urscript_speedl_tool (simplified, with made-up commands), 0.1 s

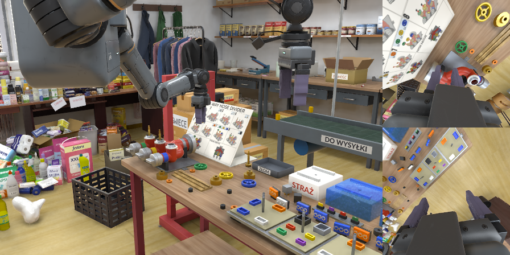R 247 154 868, 0 100 0, 7 0 -100, 94. L 38 395 1634, 0 100 0, -47 0 -88, 28. Base. Camera 606, 0 25 97, 100 2 0

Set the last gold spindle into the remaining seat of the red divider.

right: speedl(in_tool([0.000, 0.000, 0.000, 0.00, 0.00, 0.00]), a=5)
right: rq_move(0)
left: speedl(in_tool([0.000, 0.000, 0.000, 0.00, 0.00, 0.00]), a=5)
left: rq_move(178)
set_base([-0.015, 0.116, -0.50])
